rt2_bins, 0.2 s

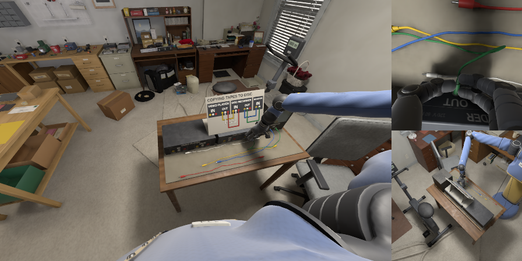R 624 -570 44, 16 2 -99, -6 100 1, 3, tips 0 -13 159, 15 12 159, -15 13 162. Base. Camera 130 -28 813, 65 -15 -75, -23 -97 -1

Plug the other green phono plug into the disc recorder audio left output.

0 127 128 128 128 128 128 229 128 111 135 128 140 132 128 143 133 128 128 128
